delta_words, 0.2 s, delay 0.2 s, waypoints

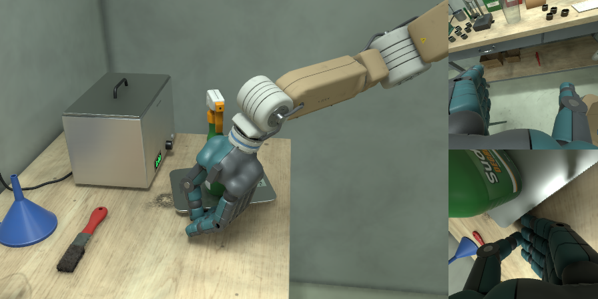R -47 538 723, -42 91 6, 78 39 -49, 0, tips 0 -12 180, 43 6 184, 14 6 184, -14 6 184, -43 6 184. L 431 459 -78, -79 61 6, 20 17 97, 156, tips 0 97 180, 43 -93 183, 14 -93 183, -14 -93 183, -43 -93 183. Camera 573, 0 48 88, 100 1 0

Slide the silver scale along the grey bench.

R near 1 ccw 1 tipright 1 open 1t500501500i500500499m500500499r500500499l500499499 L right 0 tipaway 0
